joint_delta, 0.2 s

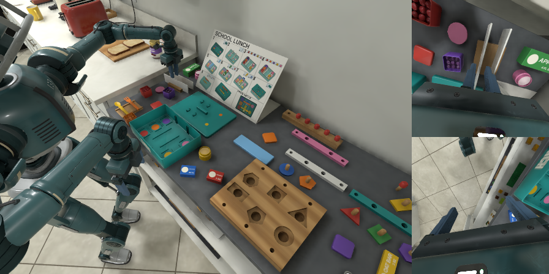R joints 109 42 -102 119 -77 84 -96, 379 -137 129, 0 0 -100, 16 99 0, 110. L joints 97 80 -97 88 91 -90 -30, 422 506 88, -1 0 -100, 62 78 -1, 20. Torso joints 374. Base. Camera 641 -516 730, -5 67 -74, 100 3 -3

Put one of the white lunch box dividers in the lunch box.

R499499499500499499500500 L500496463496502537498500 T501 B500500500
